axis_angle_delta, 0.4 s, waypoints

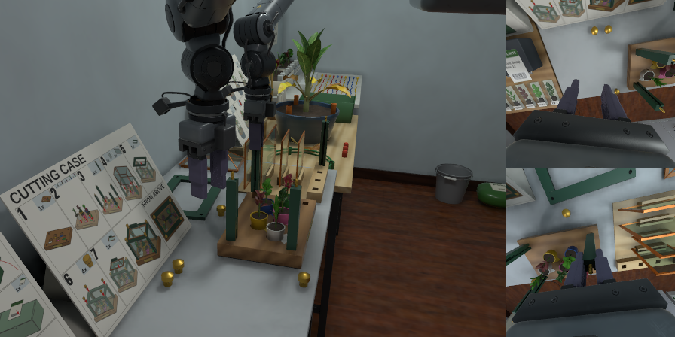R 417 -129 186, -1 1 -100, -1 -100 -1, 21. L 410 287 247, 0 0 -100, -35 -94 0, 42. Base. Camera 182 961 571, 20 -90 -38, -97 -23 3

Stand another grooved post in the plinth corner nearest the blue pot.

right position: 0.0 0.0 -1.0; rotation: -0.33 -0.94 0.01 0.9; gripper: 0.0
left position: 0.0 0.0 0.0; rotation: 0.19 0.36 -0.91 0.3
base: 0.0 0.0 0.0
